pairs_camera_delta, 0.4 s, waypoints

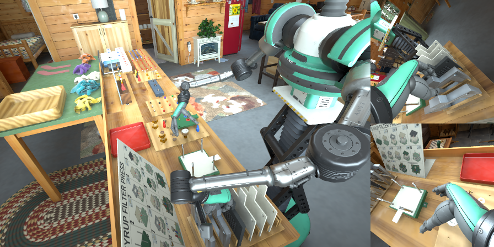R 8 23 1008, 51 86 -8, -86 49 -17, 96, tips 15 -12 123, 21 106 124, 4 106 125, -13 107 122, -28 104 102. L 98 265 615, 3 70 71, -93 28 -24, 28, tips 15 -23 125, 24 -68 126, 6 -65 126, -10 -40 66, -22 -39 60. Base. Camera 719, -5 -81 -58

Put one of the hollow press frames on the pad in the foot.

R: position x=+0 y=+0 z=+0 thumb thumb_x=+0 thumb_y=+0 thumb_z=+0 index index_x=+0 index_y=+0 index_z=+0 | L: position x=+1 y=+0 z=+1 rotation rx=-0.2 ry=-0.1 rz=+0.2 grip=-14 thumb thumb_x=+0 thumb_y=-7 thumb_z=-1 index index_x=+0 index_y=+7 index_z=+0 middle middle_x=+0 middle_y=+5 middle_z=+0 ring ring_x=+0 ring_y=+0 ring_z=+0 little little_x=+0 little_y=+0 little_z=+0 | base forward=+0 left=+0 turn_left=+0.0
